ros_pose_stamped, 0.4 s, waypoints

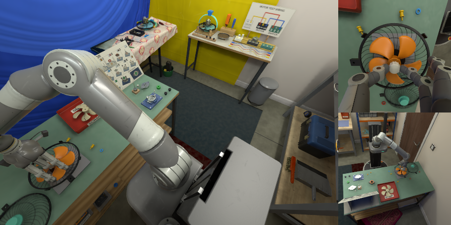R 549 325 136, 0 0 -100, -100 -7 0, 25, tips 0 -25 175, 30 95 176, 0 23 178, -30 94 177. Base. Camera -14 100 777, 37 -46 -81, -78 -63 0
pose: {position: {x: 0.5493, y: 0.3250, z: 0.1360}, orientation: {x: 0.732, y: -0.682, z: -0.001, w: 0.003}}
gripper: {position: 0.0246}
thumb: {thumb_x: 0.0000, thumb_y: -0.0254, thumb_z: 0.1752}
index: {index_x: 0.0303, index_y: 0.0947, index_z: 0.1763}
middle: {middle_x: 0.0000, middle_y: 0.0225, middle_z: 0.1775}
ring: {ring_x: -0.0303, ring_y: 0.0942, ring_z: 0.1767}
base: {forward: 0.0000, left: 0.0000, turn_left: 0.000}

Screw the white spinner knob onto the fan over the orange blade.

pose: {position: {x: 0.5499, y: 0.3246, z: 0.1313}, orientation: {x: 0.731, y: -0.682, z: -0.001, w: 0.002}}
gripper: {position: 0.0097}
thumb: {thumb_x: 0.0000, thumb_y: -0.0152, thumb_z: 0.1722}
index: {index_x: 0.0303, index_y: 0.0947, index_z: 0.1762}
middle: {middle_x: 0.0000, middle_y: 0.0065, middle_z: 0.1722}
ring: {ring_x: -0.0303, ring_y: 0.0941, ring_z: 0.1768}
